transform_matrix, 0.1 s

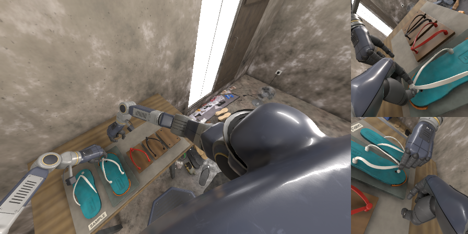R 560 47 924, 0 4 -100, 7 100 4, 12, tips 15 27 124, 15 66 125, 7 43 74, -10 40 66, -21 40 59. L 506 167 909, 11 -1 -99, -14 99 -3, 1, tips 15 -35 124, 16 -57 125, 7 -45 63, -10 -42 56, -22 -42 51. Base. Camera 95 -42 1575, 50 -35 -79, -58 -82 0
right matrix: -0.998 0.068 0.004 0.560 0.068 0.997 0.044 0.047 -0.001 0.044 -0.999 0.924; gripper: 0.012; thumb: 0.015 0.027 0.124; index: 0.015 0.066 0.125; middle: 0.007 0.043 0.074; ring: -0.010 0.040 0.066; little: -0.021 0.040 0.059
left matrix: -0.984 -0.140 0.107 0.506 -0.142 0.990 -0.010 0.167 -0.105 -0.025 -0.994 0.909; gripper: 0.001; thumb: 0.015 -0.035 0.124; index: 0.016 -0.057 0.125; middle: 0.007 -0.045 0.063; ring: -0.010 -0.042 0.056; little: -0.022 -0.042 0.051
base: 0.000 0.000 0.000

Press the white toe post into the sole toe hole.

right thumb: 0.015 0.028 0.124
left matrix: -0.989 -0.144 -0.027 0.507 -0.143 0.989 -0.034 0.168 0.032 -0.030 -0.999 0.910; gripper: 0.000; thumb: 0.018 -0.063 0.112; index: 0.021 -0.029 0.111; ring: -0.011 -0.042 0.056
